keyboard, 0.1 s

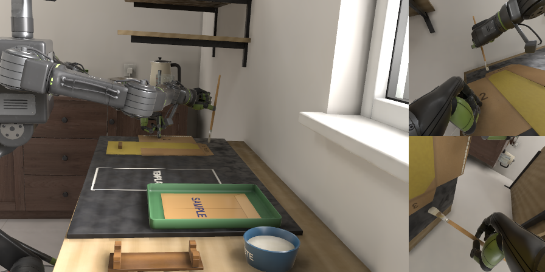R 61 259 1602, 96 23 13, -15 6 99, 0, tips 17 36 107, 19 54 108, 6 45 63, -11 43 56, -22 42 51. L -157 389 1663, 41 84 -36, -91 37 -16, 0, tips 21 -44 80, 17 -48 124, 6 -44 74, -10 -40 66, -22 -39 60. Base. Camera 413, 1 22 97, 100 -6 0

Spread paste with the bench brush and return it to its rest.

R> s1
